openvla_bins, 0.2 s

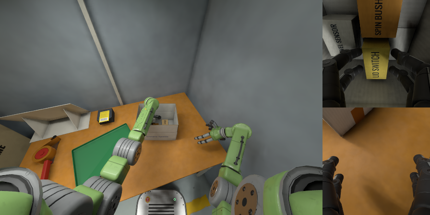R 299 184 760, -41 25 88, 71 -53 48, 126, tips 19 -74 147, 18 74 147, -18 74 147, -18 -74 147. L -117 142 855, -22 65 73, 0 74 -67, 50, tips 18 33 147, 18 -33 147, -18 -33 147, -18 33 147. Base. Head 0 48. Camera 804, 0 -67 -74

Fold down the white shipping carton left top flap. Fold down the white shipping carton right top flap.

128 128 128 128 128 128 255 128 128 128 128 128 128 128 128 128 128 128 128 128 126 126 128 128 128 101 128 128 128 128 128 128 128 128 128 128 128 128 128 128 128 128 128
